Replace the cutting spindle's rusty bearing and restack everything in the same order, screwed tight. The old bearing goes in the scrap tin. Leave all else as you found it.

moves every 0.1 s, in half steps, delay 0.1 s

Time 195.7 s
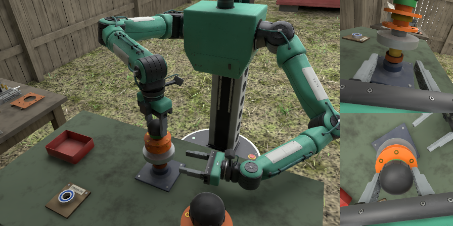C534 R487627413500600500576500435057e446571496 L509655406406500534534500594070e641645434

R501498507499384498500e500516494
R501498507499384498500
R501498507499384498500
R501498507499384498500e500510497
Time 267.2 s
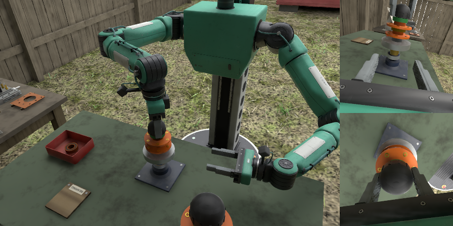C534 R487627413500600499491501600056e445581496 L530645399406500534534500594066e653647440

R498498504502616499500
R500498503502616499500e508496493
R500498503502614499500
R500498503503614497500e506494498
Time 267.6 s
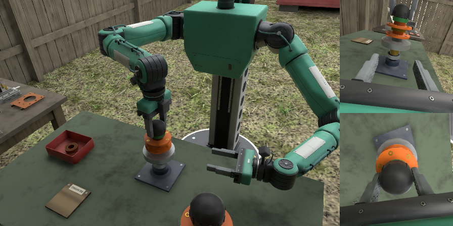C534 R487627413499600499567501574056e445580496 L530645399406500534534500594066e653647440

R500498503503616497500
R498498504502614496500
R500498506500614497500
R501498504500616497500e503498497
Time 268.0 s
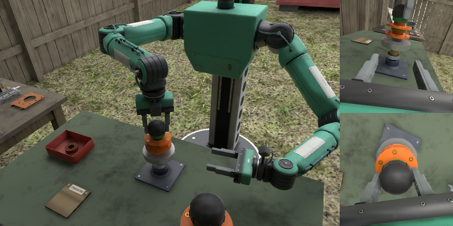C534 R487627413499600499600501502056e445578495 L530645399406500534534500594066e653647440

R501498504500616497500
R501498504500614497500e505496496
R500498503500614497500
R500498503500614497500e501494502
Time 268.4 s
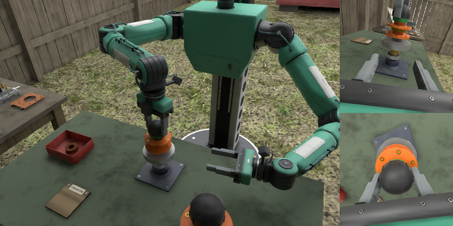C534 R487627413499600500576501435056e445577495 L530645399406500534534500594066e653647440

R500498503499614498500
R500498503499616498500
R500498503499616498500
R500498503499610498500e500494503
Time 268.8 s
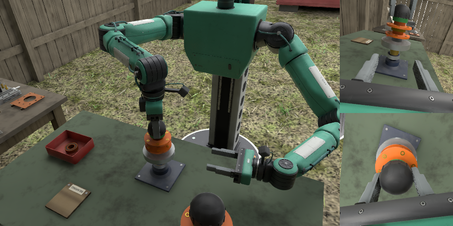C534 R487627413499600501494501400056e446576495 L530645399406500534534500594066e653647440

R500498503499592498500
R500498503497564500516
R500498503497514500500
R500498503499468498500
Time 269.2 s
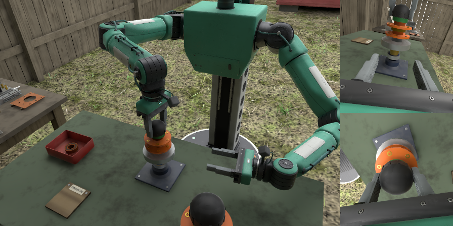C534 R487627413500600500438500421057e446575496 L530645399406500534534500594066e653647440

R500498503500428500500
R500498503500402500500e503506497
R500500503500390500500
R500500503499388498500
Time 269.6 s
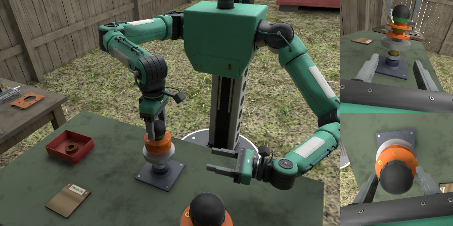C534 R487627413500600500473500404072e445576496 L530645399406500534534500594066e653647440

R500500503499388498500e500510500
R498498504499390498500
R500498503498390501500
R500500503498390501500e503506497
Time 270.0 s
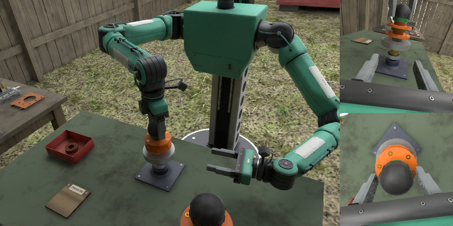C534 R487627413500600500541500409072e445577496 L530645399406500534534500594066e653647440

R500498503500388500500
R498498504500390500500
R500500503500390500500e505508496
R498500501500388500500
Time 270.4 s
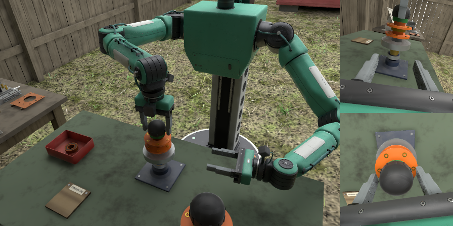C534 R487627413500600500597500475072e445579496 L530645399406500534534500594066e653647440

R500498503500388500500
R500498503499388498500e502506499
R500500503499390498500
R498498504497390500500
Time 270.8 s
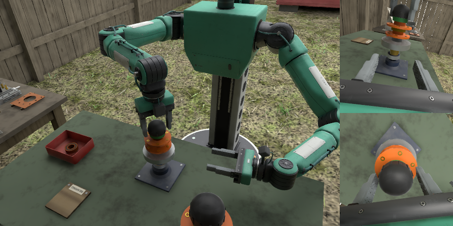C534 R487628413500600500585500552072e445580495 L530645399406500534534500594066e653647440

R500500503498390501500e503506497
R498498501498390501500
R500498503500388500500
R500498503500388500500e505506496
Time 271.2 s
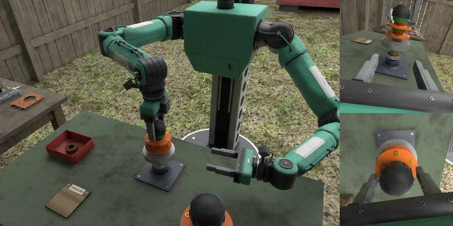C534 R487628413500600500533500595072e445581495 L530645399406500534534500594066e653647440

R500498503500388500500
R500498503499394498500e503500497
R498500504499412498500
R498498504498434501500
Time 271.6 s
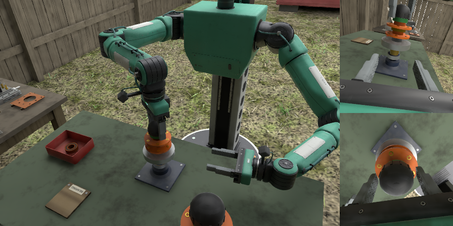C534 R487628413500600500447500585072e445581495 L530645399406500534534500594066e653647440

R500498503498464501500
hold
hold
hold
